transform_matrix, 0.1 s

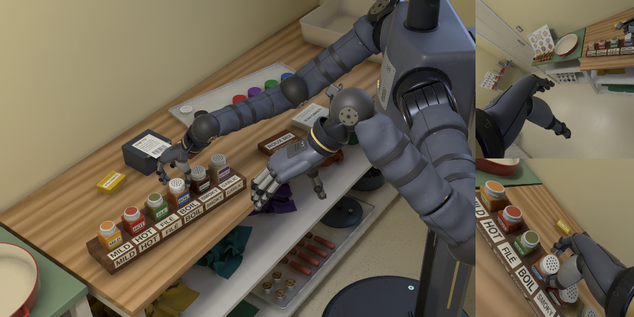R 676 -35 116, 1 0 -100, 93 -38 1, 52, tips 15 12 124, 24 79 126, 6 78 125, -10 42 57, -22 41 51. L 374 440 463, 0 0 -100, -100 0 0, 96, tips 15 12 123, 21 -106 124, 4 -106 125, -13 -107 122, -28 -104 102. Base. Camera 409 1328 1238, 5 -79 -61, -100 -1 -6
right matrix: 0.376 0.927 0.012 0.676 0.927 -0.376 0.003 -0.035 0.007 0.009 -1.000 0.116; gripper: 0.052; thumb: 0.015 0.012 0.124; index: 0.024 0.079 0.126; middle: 0.006 0.078 0.125; ring: -0.010 0.042 0.057; little: -0.022 0.041 0.051
left matrix: -0.001 -1.000 0.000 0.374 -1.000 0.001 -0.001 0.440 0.001 0.000 -1.000 0.463; gripper: 0.096; thumb: 0.015 0.012 0.123; index: 0.021 -0.106 0.124; middle: 0.004 -0.106 0.125; ring: -0.013 -0.107 0.122; little: -0.028 -0.104 0.102
base: 0.000 0.000 0.000

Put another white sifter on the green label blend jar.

right matrix: 0.388 0.922 0.012 0.675 0.922 -0.388 0.004 -0.038 0.008 0.010 -1.000 0.129; gripper: 0.062; thumb: 0.015 0.008 0.124; index: 0.024 0.086 0.125; middle: 0.006 0.085 0.125; ring: -0.010 0.041 0.060; little: -0.022 0.039 0.056
left matrix: -0.001 -1.000 0.001 0.374 -1.000 0.001 -0.001 0.440 0.001 -0.001 -1.000 0.463
